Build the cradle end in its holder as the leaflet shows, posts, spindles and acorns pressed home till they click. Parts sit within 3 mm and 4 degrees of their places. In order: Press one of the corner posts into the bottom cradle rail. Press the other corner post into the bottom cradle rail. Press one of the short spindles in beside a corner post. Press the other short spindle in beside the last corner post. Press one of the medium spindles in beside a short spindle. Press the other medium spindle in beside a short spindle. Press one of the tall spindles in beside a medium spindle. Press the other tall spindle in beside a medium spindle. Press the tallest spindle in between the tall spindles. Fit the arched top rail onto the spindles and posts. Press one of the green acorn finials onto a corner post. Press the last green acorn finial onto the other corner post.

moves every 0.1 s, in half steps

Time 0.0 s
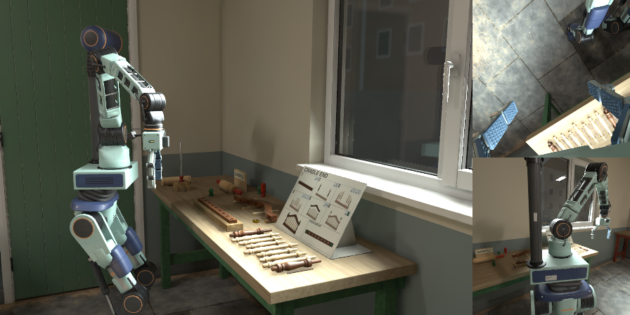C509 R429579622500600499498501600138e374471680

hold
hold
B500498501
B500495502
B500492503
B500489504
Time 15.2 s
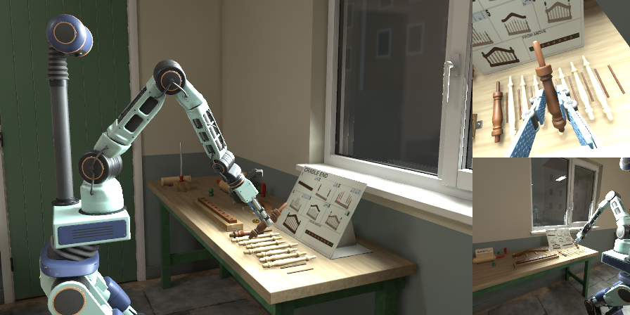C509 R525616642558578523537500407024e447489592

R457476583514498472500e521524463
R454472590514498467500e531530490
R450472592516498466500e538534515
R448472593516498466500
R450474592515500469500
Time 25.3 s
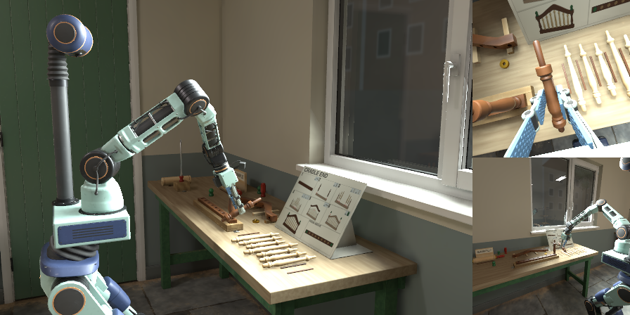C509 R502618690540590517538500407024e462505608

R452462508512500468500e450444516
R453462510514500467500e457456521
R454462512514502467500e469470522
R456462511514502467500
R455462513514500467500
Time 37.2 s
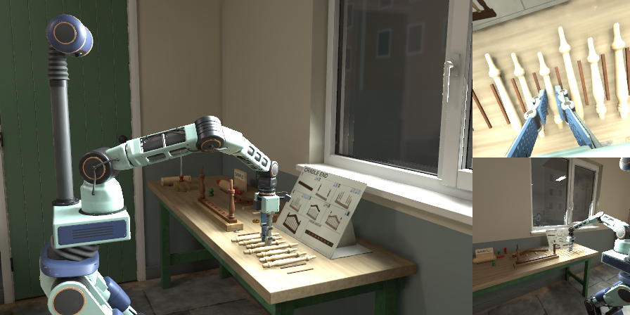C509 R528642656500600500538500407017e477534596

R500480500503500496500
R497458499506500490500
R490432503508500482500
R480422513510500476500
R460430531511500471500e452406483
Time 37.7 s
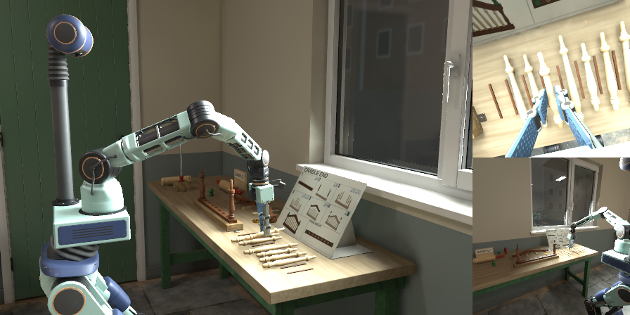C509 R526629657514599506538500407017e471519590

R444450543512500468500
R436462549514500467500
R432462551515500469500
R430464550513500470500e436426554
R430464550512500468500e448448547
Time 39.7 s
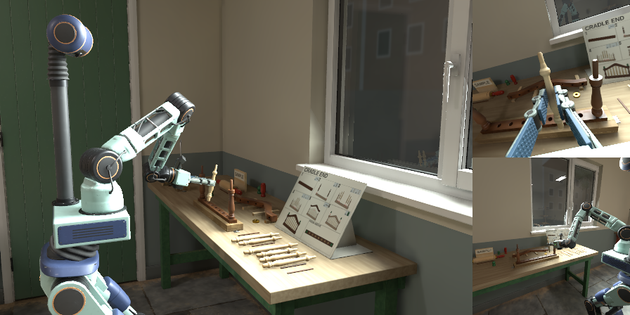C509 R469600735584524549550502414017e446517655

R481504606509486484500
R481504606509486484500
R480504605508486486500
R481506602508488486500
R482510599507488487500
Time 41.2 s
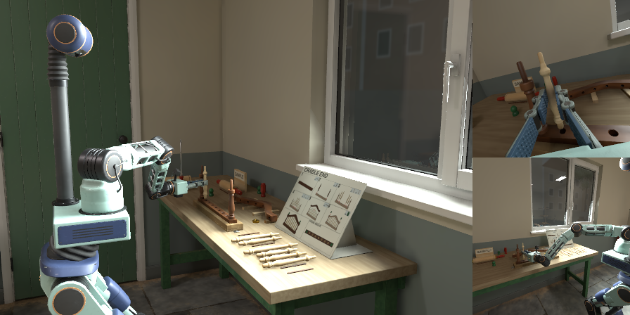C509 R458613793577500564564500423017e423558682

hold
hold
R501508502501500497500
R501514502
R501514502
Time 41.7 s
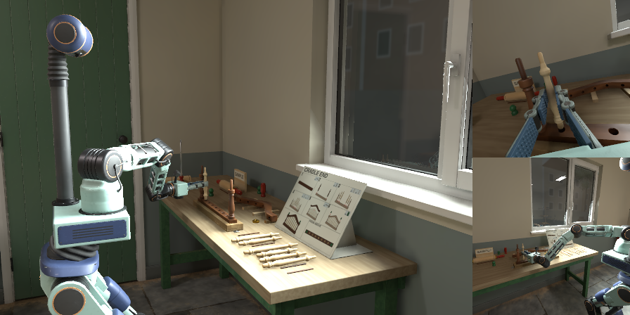C509 R458615793577499564564500423017e422560683

R500508500
R500510500
R500512500
R500518500
R500524500
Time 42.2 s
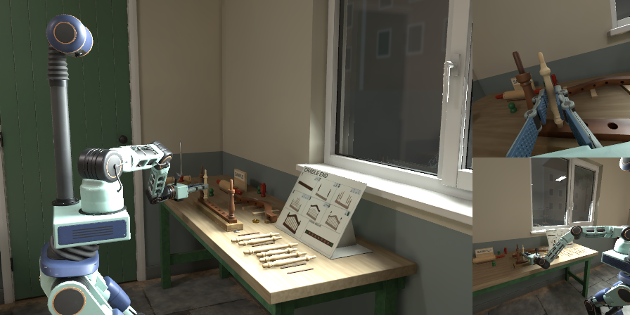C509 R458619793577499563563500423017e421563683

R500526500
R500524500
R500526500
R500532500
R497534499
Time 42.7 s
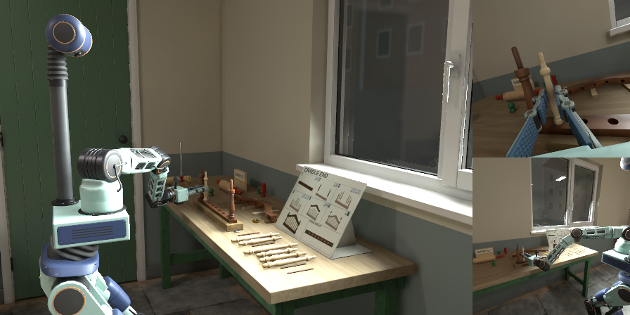C509 R458620793577495563563500423017e419568683

hold
hold
R500516500
R500504500494498506512
R501502502
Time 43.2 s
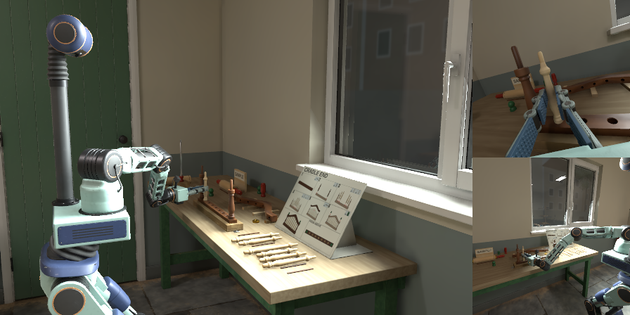C509 R458621793577498564564500423022e420566683

hold
hold
R498498496
R483498486498502501500
R469494474497502504500
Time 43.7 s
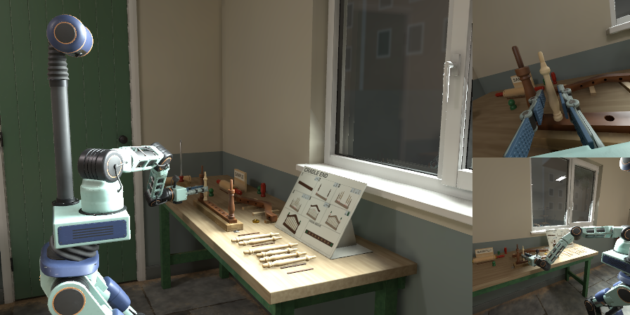C509 R456620791577500563563500423029e421564683

R453492455497500506500
R446490436496502509500
R473492419492504514500
R506494408487506521500e557420466
R533496402486506524500e566416454
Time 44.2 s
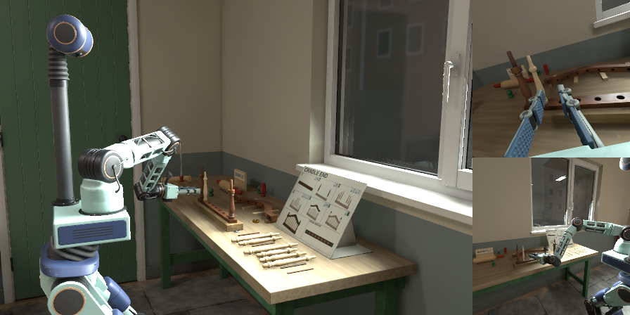C509 R449618771577516562562502422029e430548679

R539498401484506525500e570424445
R544500402484508525500e570430436
R544500402485508527500
R543498401485506527500
R543498401482506526500
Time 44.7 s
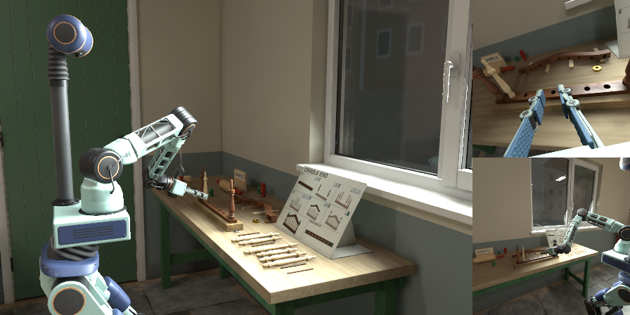C509 R460618744572542555558505419029e448528661

R543500401482506526500
R543500403483506528500
R545498400483506528500
R543498401485506527500
R544500402484506525500
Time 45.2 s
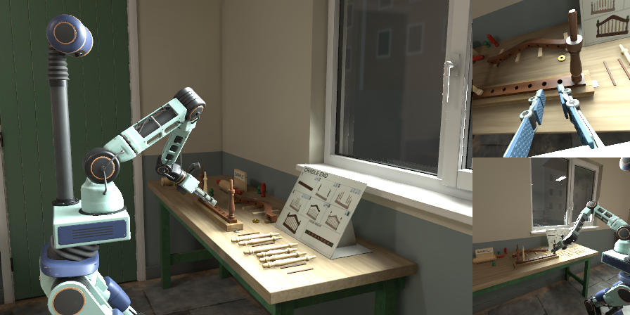C509 R472618717561566543553507415029e457511635

R545502404484506525500
R549504407484506525500
R553506409484504525500
R556508412486504524500e491466425
R562508413488504523500e491476434
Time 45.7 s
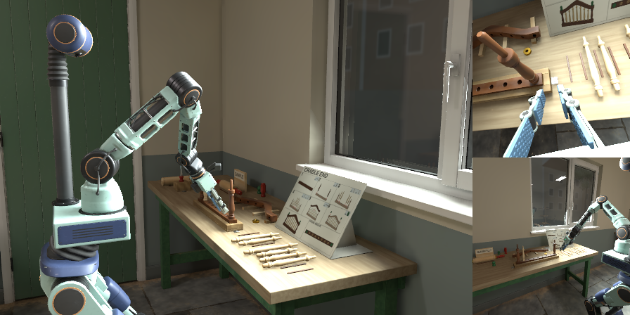C509 R486619692546583531548506412029e456499611

R566512418487504521500e493484447
R568514421488504520500e502498453
R568516424487504518500e514512451
R570516425487504518500e526528444
R570516425487504518500e533542440
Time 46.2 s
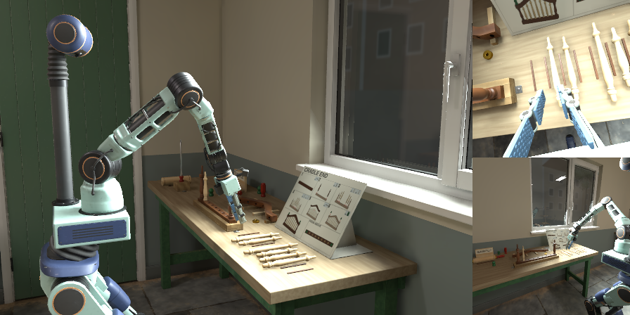C509 R505623671530593519543505410029e458500596

R570516425487502518500
R569518423487502518500
R568518424487502518500
R569516426489502517500
R570516425489504517500
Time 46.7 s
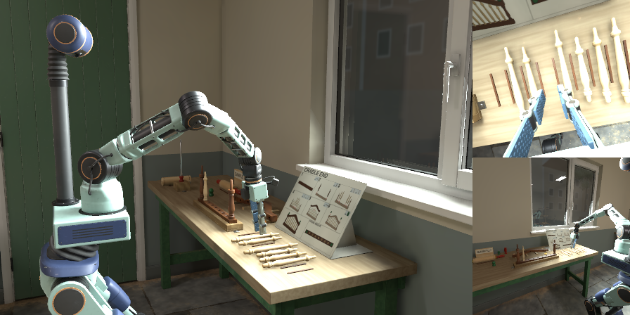C509 R524628649513599508540503408029e467515583

R568516428489504517500
R562514434488502516500
R548512446491502512500
R534508463493502508500
R519504480
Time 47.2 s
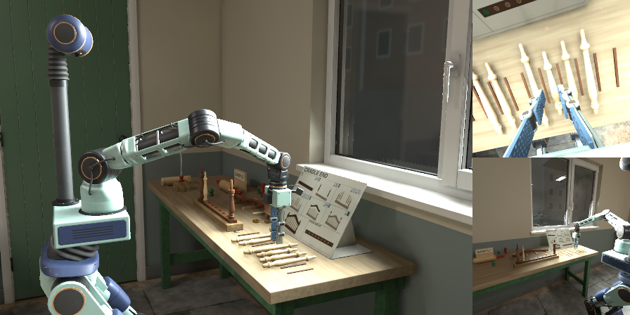C509 R537631635499600501538501407029e473528583

hold
hold
R502514499
R502528499
R500532500
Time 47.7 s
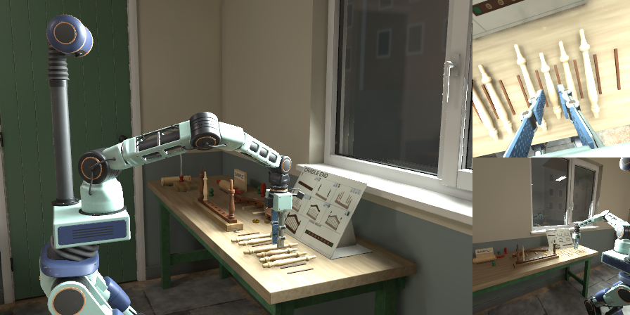C509 R537635634500600500538500407029e474530583

R500528500
R501524502499500498500
R500522500
R498520501
R500518500
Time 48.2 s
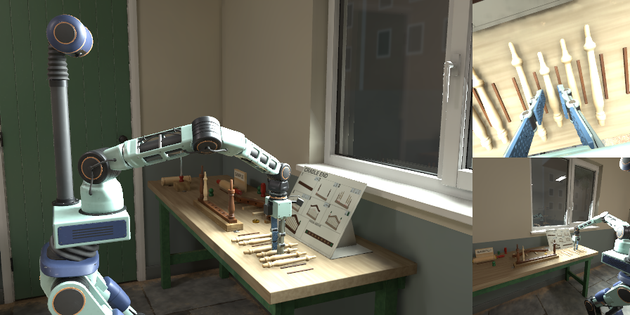C509 R537641634500600500538500407029e475533584

R500512500
hold
hold
R500500500500500500471
hold
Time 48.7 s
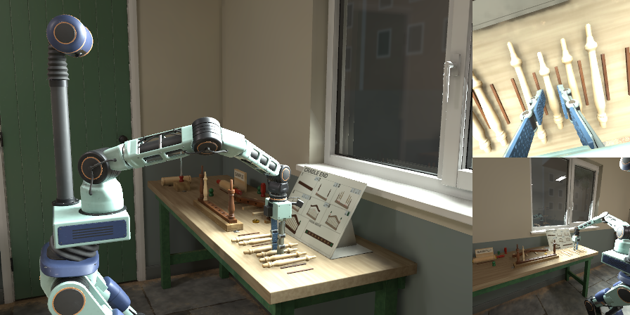C509 R537642634501600500538500407025e476534584

hold
hold
hold
hold
hold
hold
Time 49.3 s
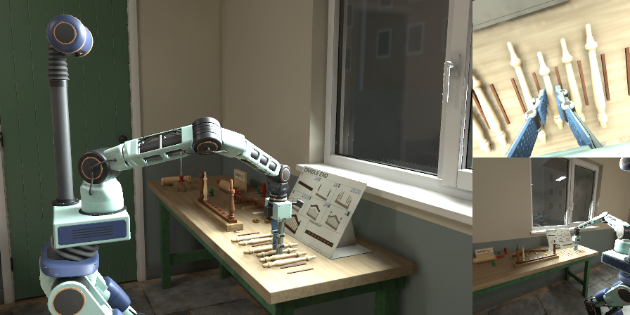C509 R537642634501600500538500407017e476534584

R500480500501500497500
R498456501503500494500
R496426502507500487500
R492412507508500482500
R474420532512500475500e453416473
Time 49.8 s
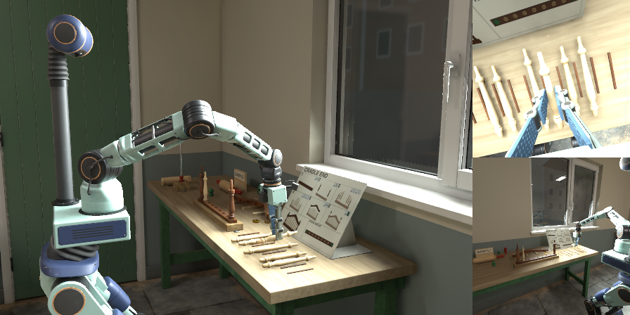C509 R536625636513599505538499407017e470521579

R453442560513500470500e452416492
R442458578514498467500
R439468580515498469500
R439474580516500471500
R441472576514500472500e448432572
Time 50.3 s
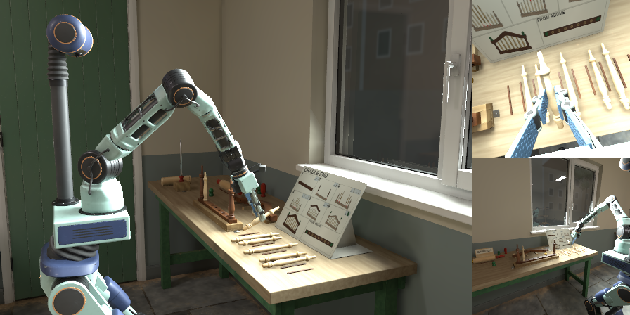C509 R520615657542589518539500408017e456498586

R440472574512500473500e459454562
R442474573512500473500e480480538
R442474578515500469500e503502526
R441470583516500466500e519516531
R442468585516498466500
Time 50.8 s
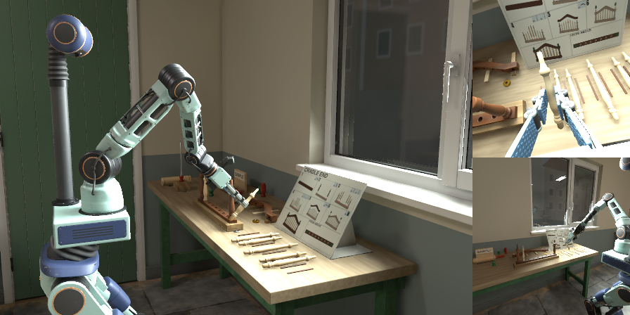C509 R504607678566570528540500408017e452493598

R439468584516498466500
R439468584516500466500
R439468584516500466500
R439470584516500466500
R436470583515500464500
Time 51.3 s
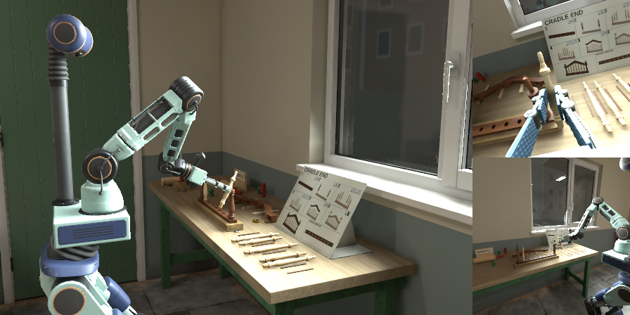C509 R487599701583541537541501409017e457502621

R439472584515500464500
R444478581516500466500
R466502571514500467500
R497534557511500471500
R521560543510498476500
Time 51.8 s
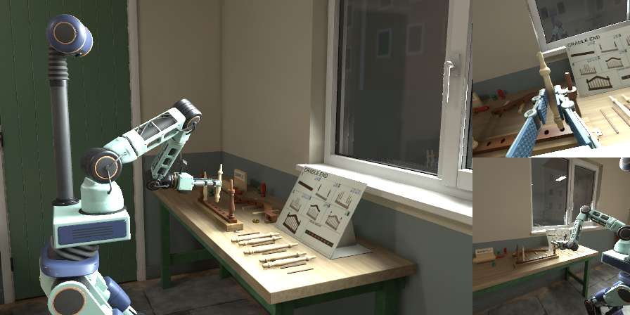C509 R478600721591510540541500409017e453521651

R536570528508498482500
R539564517505498488500
R534554511504498491500
R522534506502500495500
R510514501499500498500
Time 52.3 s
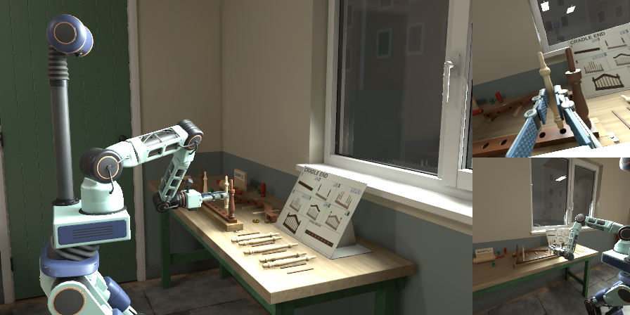C509 R486613725591499541541500409017e454540660

hold
hold
hold
hold
R504504500502500499500
R505506502
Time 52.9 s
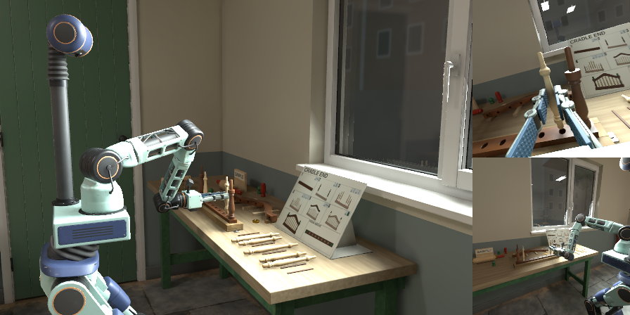C509 R486614725591499542542501409017e454541659

R504508500502500499500
R502510499
R500510500
R498510501
R500510500
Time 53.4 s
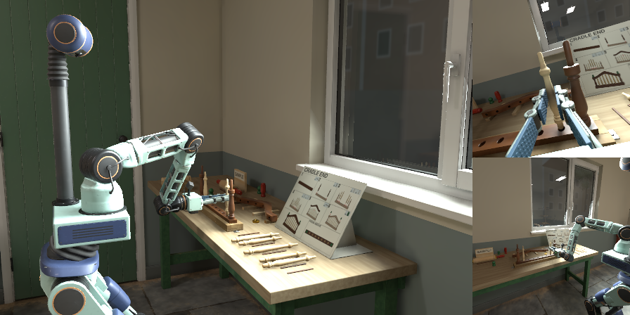C509 R486616725591498542542501409017e454543660

R500512500
R500518500
R500524500
R500524500
R500524500
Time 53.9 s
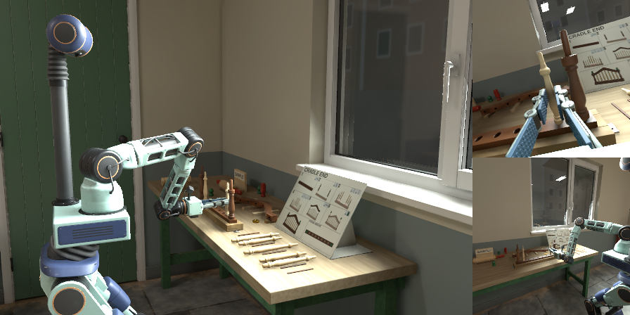C509 R486620725591497541541501409017e454548661

R500526500
R500532500
R500532500
hold
hold
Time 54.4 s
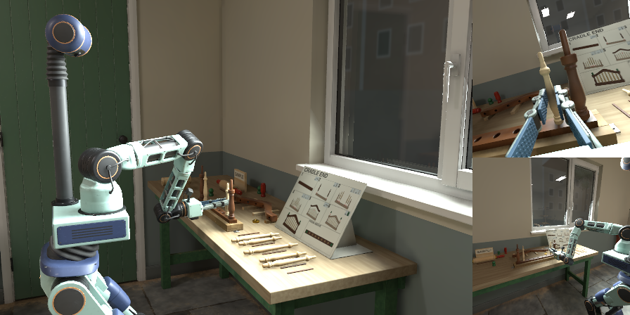C509 R486621725591494541541502409017e453551662

R501516502
R501504502493500508512
R500502500
hold
hold
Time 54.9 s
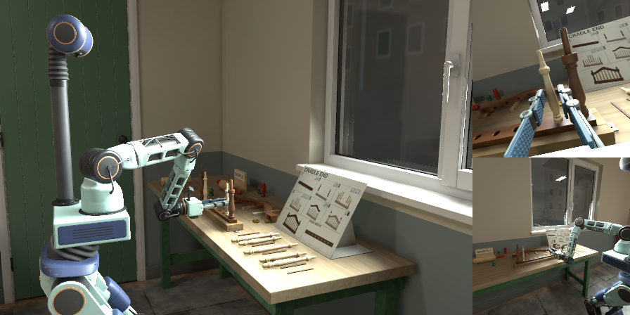C509 R486621725591498541541500409029e454548661

R497498499
R483496494499500503500
R465494483498500505500
R459492468494500515500
R462492457489500522500
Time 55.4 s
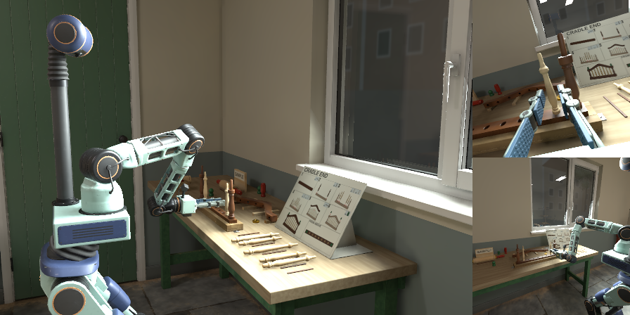C509 R479620720591507541542501409029e454545660

R482492455486502528500
R502496458486502533500
R514498460487502535500e526424431
R517498461484502534500
R520500462484500534500
